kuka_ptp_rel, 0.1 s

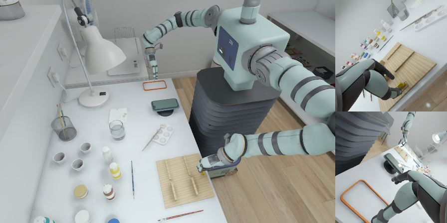R joints 37 69 -40 109 122 -72 -39, 408 -227 98, 0 3 -100, -1 100 3, 81, tips 13 -13 102, 18 91 104, 3 93 104. L joints -19 103 -27 131 5 -36 111, 301 408 48, 0 0 -100, -100 0 0, 15, tips 13 -20 104, 13 -58 106, 5 -36 62. Torso joints 228. Base. Camera 547 694 756, -17 -66 -73, -98 21 4

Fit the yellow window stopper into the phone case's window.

R: PTP_REL {A1 0.00, A2 -0.07, A3 -0.03, A4 -0.08, A5 -0.02, A6 0.00, A7 -0.04}
L: PTP_REL {A1 0.76, A2 -1.42, A3 -0.73, A4 -0.67, A5 0.42, A6 -0.11, A7 -1.49}
L: GRIP(15.1)
